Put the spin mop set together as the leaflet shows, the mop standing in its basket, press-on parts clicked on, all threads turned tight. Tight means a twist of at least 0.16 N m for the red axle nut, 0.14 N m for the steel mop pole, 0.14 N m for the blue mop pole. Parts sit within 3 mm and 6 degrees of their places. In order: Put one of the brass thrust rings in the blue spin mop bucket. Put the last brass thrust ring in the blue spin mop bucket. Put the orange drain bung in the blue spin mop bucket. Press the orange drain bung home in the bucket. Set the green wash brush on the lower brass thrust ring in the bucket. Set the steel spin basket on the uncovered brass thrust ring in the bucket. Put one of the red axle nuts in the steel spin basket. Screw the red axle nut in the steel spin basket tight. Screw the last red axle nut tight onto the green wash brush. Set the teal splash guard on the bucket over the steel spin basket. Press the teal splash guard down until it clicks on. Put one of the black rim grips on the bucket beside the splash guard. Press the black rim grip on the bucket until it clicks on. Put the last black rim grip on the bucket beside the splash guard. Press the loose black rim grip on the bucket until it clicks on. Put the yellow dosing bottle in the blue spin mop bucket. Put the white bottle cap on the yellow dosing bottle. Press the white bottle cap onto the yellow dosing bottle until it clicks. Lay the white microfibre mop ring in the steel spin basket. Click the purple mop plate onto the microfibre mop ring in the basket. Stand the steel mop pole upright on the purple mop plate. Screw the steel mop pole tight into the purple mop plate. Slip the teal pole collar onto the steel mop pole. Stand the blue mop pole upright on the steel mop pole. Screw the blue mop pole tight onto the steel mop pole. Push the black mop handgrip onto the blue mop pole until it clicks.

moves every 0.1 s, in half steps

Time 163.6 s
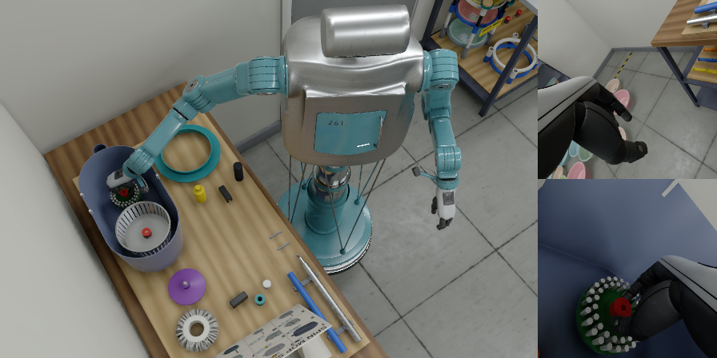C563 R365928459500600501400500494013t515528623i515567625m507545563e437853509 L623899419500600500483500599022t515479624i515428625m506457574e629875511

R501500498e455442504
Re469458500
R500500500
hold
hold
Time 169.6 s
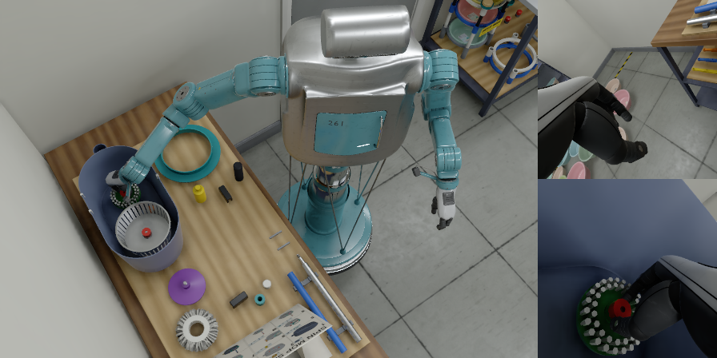C563 R364928459505600497413506549013t514526624i516565625m507543565e432852497 L623899419500600500483500599022t515479624i515428625m506457574e629875510

R502498501502596501500t503514497i501489497m500501498
R500500500502588501500t503512497i501491497
R500498500502556501500t501505499i500496499m500501500
R500498500500514500500t500499500i501500500m500499501
R497498501500466500500t500498500i500501500
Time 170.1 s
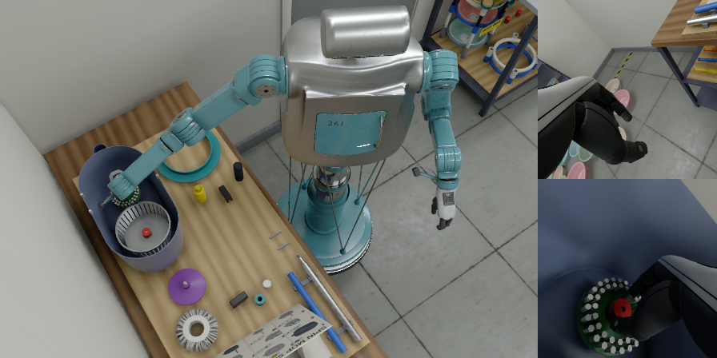C563 R364928459502600495455505589014t514526624i515567625m507544564e432851476 L623899419500600500483500599022t515479624i515428625m506457574e629875510

R497500501500428500500t500498500i500501500
R500500500500406500500t500498500i500502500e502498613
R502500501500400500500
R502502501501398498500
R501502498499396497500t501503500i499499500m500500505
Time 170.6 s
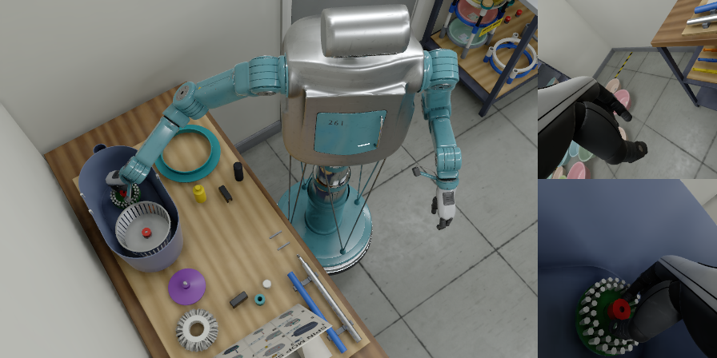C563 R364928459505600499405505530018t514523624i516569625m507543564e432850502 L623899419500600500483500599022t515479624i515428625m506457574e629875511

R499500497498396499500t501506500i499495500m500500510e485454561
R499500497497398501500t501506500
R498498499497428501500t501502500i501498500
R498498499499470502500t501506499i502492498m500501500
R500498500500494500500t500509497i502490497m500500497
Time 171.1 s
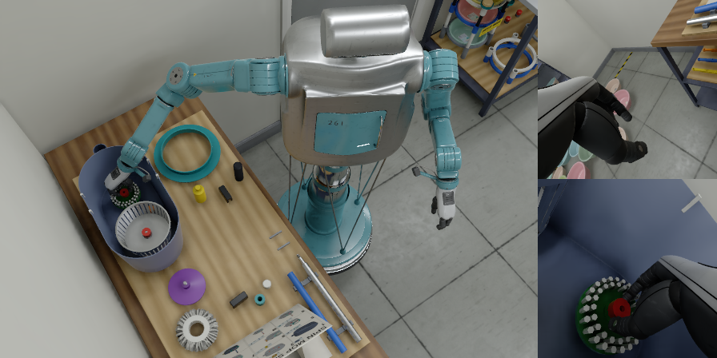C563 R364928459505600502408505461014t515525625i515567626m507543574e428840511 L623899419500600500483500599022t515479624i515428625m506457574e629875511

R500500500t500507498i501494498
Rt499505499i500495499m500500497
Rm500500497
R500500500500530500500i500496499m500500497
R500500500500572500500m500500497
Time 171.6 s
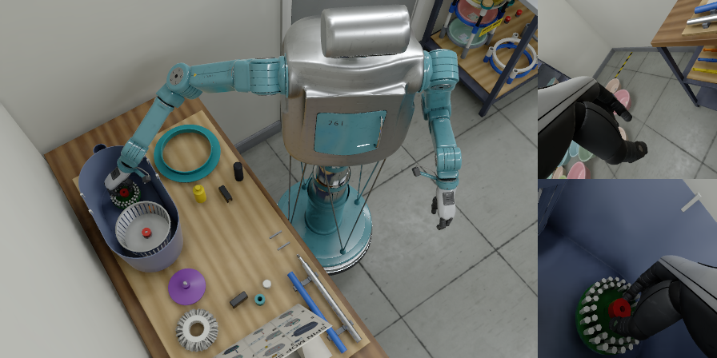C563 R364928459505600502405506468014t514526625i515566625m507543569e429842510 L623899419500600500483500599022t515479624i515428625m506457574e629875511

R501500503500598500500t501506499i501495499m500500497e521550463
R501498503500604500500t502508498i501493498m500500497
R499500502502604501500t502509498i501492498m500500497
R499500502502604501500t502507498i501493498m500501498
R502498501502600501500t502509498m500501498
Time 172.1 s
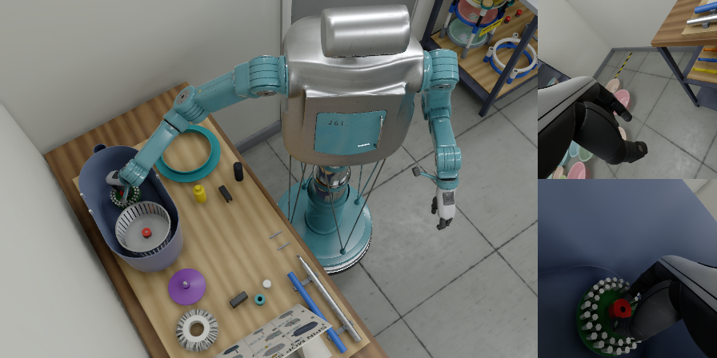C563 R364928459505600497418506557014t514526624i516566625m507544565e433853494 L623899419500600500483500599022t515479624i515428625m506457574e629875511

R500498500500592500500t502511497i501492498
R500498500500572500500t501507499i500495499
Rt500501500i500499500m500500501
R499498502502490501500t500499500i500501500
R497498501500446500500t500498500i500501500
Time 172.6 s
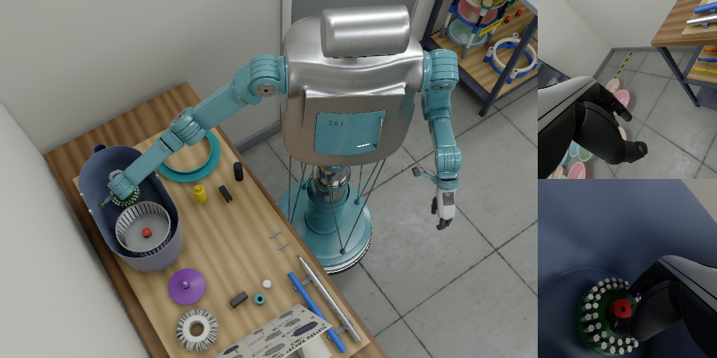C563 R364928459502600495451505587015t513525624i515567625m507544564e432852478 L623899419500600500483500599022t515479624i515428625m506457574e629875511

R497500501500416500500
R500502500500402500500t500499500e499492613
R502502501500398500500
R502500501499396497500
R501500498499396497500t502502500i500497500m499499510
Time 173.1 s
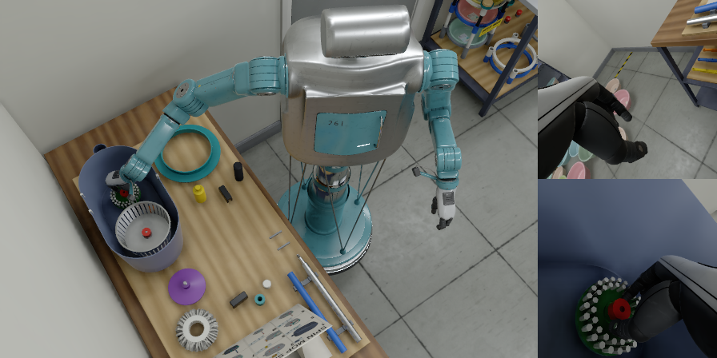C563 R364928459506600500402506520018t514523625i515568625m507544565e432849504 L623899419500600500483500599022t515479624i515428625m506457574e629875511

R499500497498398499500i500496500
R499500497497410501500i499500500e475444529
R498498499497448501500t501506499i501495499m500501502
Rt501511497i502490497m500500497
R501500498500498500500t500514496i502487496
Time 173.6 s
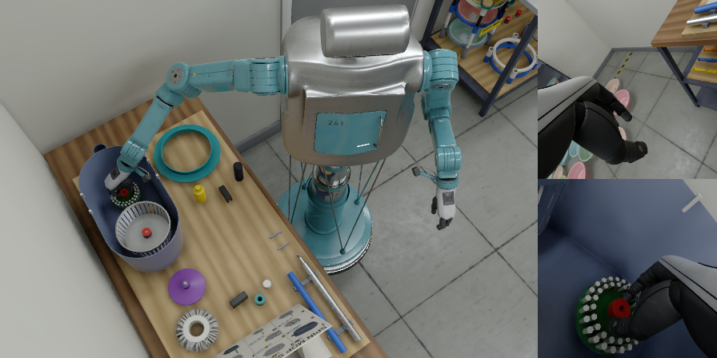C563 R364928459505600502408506461015t516525624i515567625m506544573e428840511 L623899419500600500483500599022t515479624i515428625m506457574e629875511

Rm500500497
Rt501513497i501488497m500500497
R501498498500512500500m500500497
R500498500500550500500m500500497
R500500500500586500500i502487497m500500497
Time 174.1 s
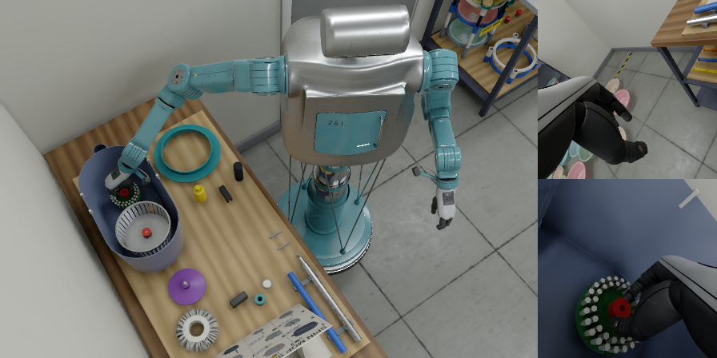C563 R364928459506600502403506475014t514526624i515567625m506543568e430843510 L623899419500600500483500599022t515479624i515428625m506457574e629875511

R500500500500604500500
R500498500500606500500t503513497i502488497m500500497e511540431
R500498500502606501500
R500498500502604501500
R500498500502598501500t504514497m500501498
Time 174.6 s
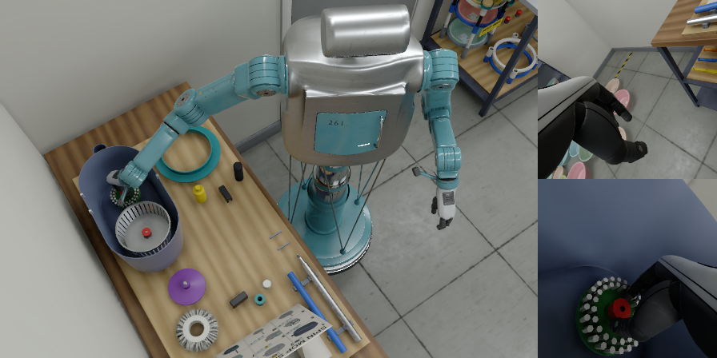C563 R364928459505600496423506564014t514526624i515566625m506544564e433853491 L623899419500600500483500599022t515479624i515428625m506457574e629875511

R498498499502588501500t503512497i501490497m500501499
R500498500502556501500t501505499i500496499
R500498500500516500500t500499500i500501500m500499501
R497498501500468500500
R497500501500428500500t501498500i501501500
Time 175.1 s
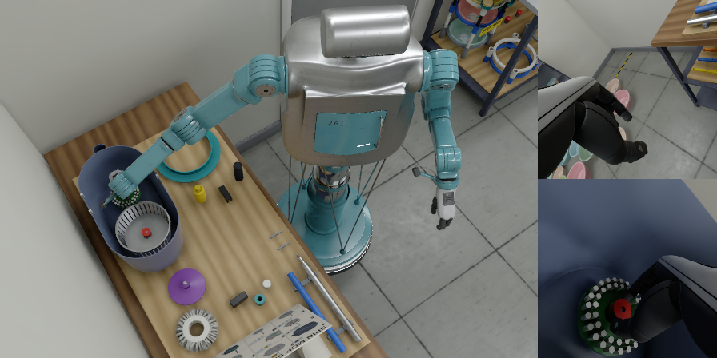C563 R364928459503600495446505584017t513524624i515568625m506544564e432852480 L623899419500600500483500599022t515479624i515428625m506457574e629875511

R500500500500408500500e501502614
R500500500500402500500
R500500500500398500500
R500500500498398499500t501501500i499500500m500500509
R500500500498398499500t501501500i499496500m500500510
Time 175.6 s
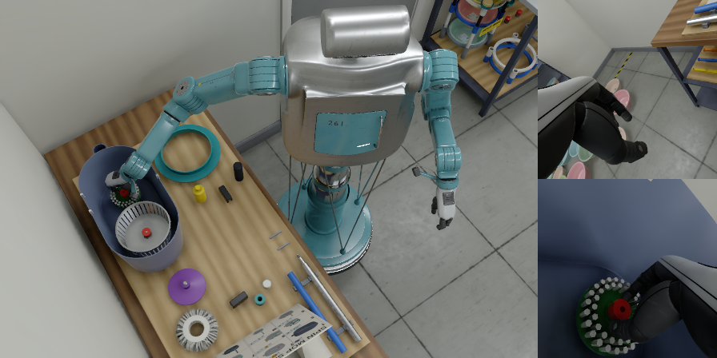C563 R364928459505600500401505511018t514523624i516569625m506543566e432849506 L623899419500600500483500599022t515479624i515428625m506457574e629875510

R501500498498398499500e475442539
R498500499500428500500i500495500
R497500501499470502500t501504500i501496499
Rt501509498i502492497m500500498
Rt501512498i502490497m500500497
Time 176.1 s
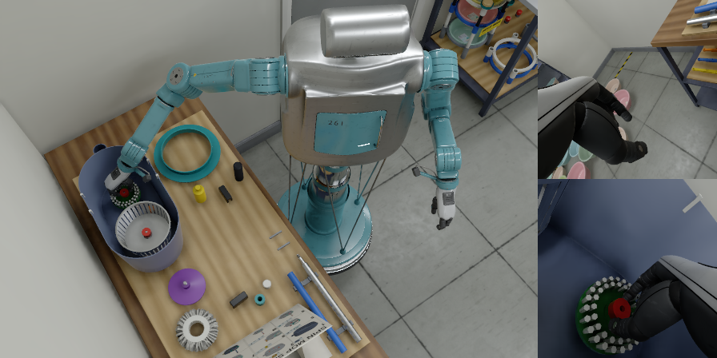C563 R364928459505600502408505461015t515525624i515567625m506543574e428840511 L623899419500600500483500599022t515479624i515428625m506457574e629875511

Ri502489497
R501498498501530498500t501511498i502488497m500500497
R500498500501572498500t500508498i501491498m500500497
R499500502500598500500m500500497
R499498502501604503500t503508498i501490498m500500497e515546443
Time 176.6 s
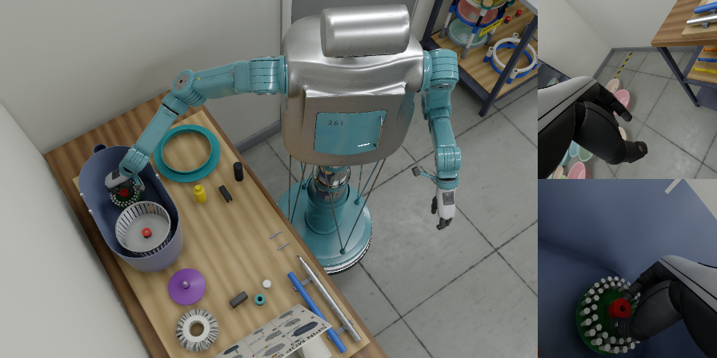C563 R364928459506600500400506502013t513526624i516566625m506543569e432848507 L623899419500600500483500599022t515479624i515428625m506457574e629875511

R499498502501606503500t503510498i501489497m500500497
R499498502502606501500t504512498i501488497m500500497
R502498501502602501500t504513497m500500497
R500498500502594501500
R500498500502574501500t502508498i501493498
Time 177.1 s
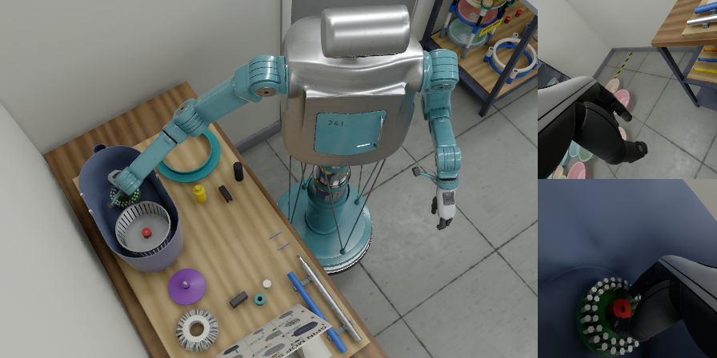C563 R364928459503600495442506581013t514526624i515565625m507543565e433853482 L623899419500600500483500599022t515479624i515428625m506457574e629875510

Rt500501500i500499500m500500501
R499498502502492501500t500499500i501500500
R499498502500448500500t500498500i500501500
R500500500500416500500t500498500m500500501
R500500500500402500500e500494612
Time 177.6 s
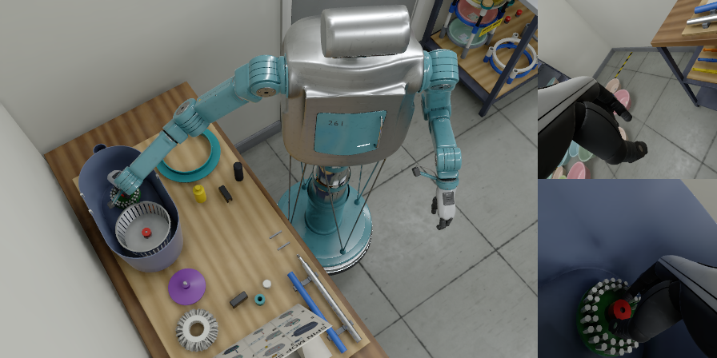C563 R364928459504600497427505569017t514523624i515568626m507543565e433854489 L623899419500600500483500599022t515479624i515428625m506457574e629875510

R500502500500400500500
R500500500498400499500i500501500
R500500500498398499500t502505500i500496500m500500509
R499500497498398499500t502506500i500499500e480448551
R499500497500412500500i500499500
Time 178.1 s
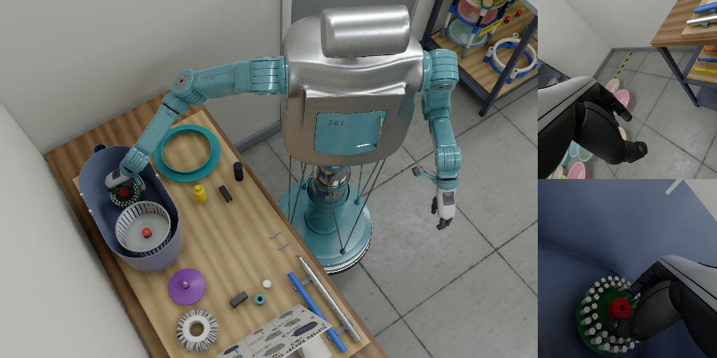C563 R364928459506600501402506482015t515526624i515568626m507543572e431845510 L623899419500600500483500599022t515479624i515428625m506457574e629875510

R498500499500450500500t500501500i500496499
Rt500505499i501491498m500501499
Rt500511497i502486497m500500497
R500500500500500500500t500514496i502486496
R502500501500512500500i502486496m500500497
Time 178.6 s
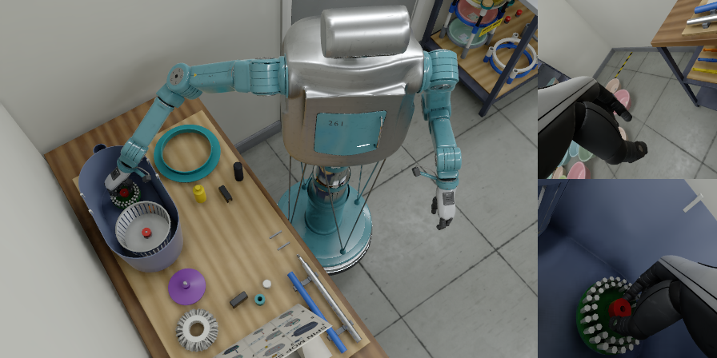C563 R364928459505600502408506461013t516527624i515566625m507543572e428841511 L623899419500600500483500599022t515479624i515428625m506457574e629875510

R502500501500550500500m500500497
R499500502500586500500m500500497
R499498502500602500500m500500497e519548451
R501498503502606501500
R501500503502606501500m500500497
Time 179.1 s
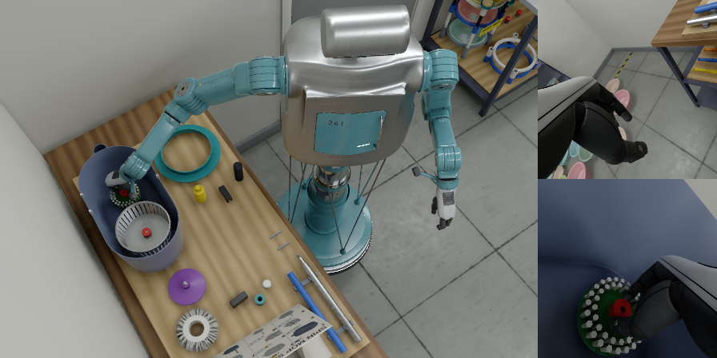C563 R364928459506600498405506531013t515527624i515565625m507544568e433851501 L623899419500600500483500599022t515479624i515428625m506457574e629875510

R502498501502602501500
R502498501502594501500m500500497
R500498500500586500500t501512497i502489497
R502498501500554500500t501505499i501495499m500500499
R500498500500514500500t501500500i500501500m500500502
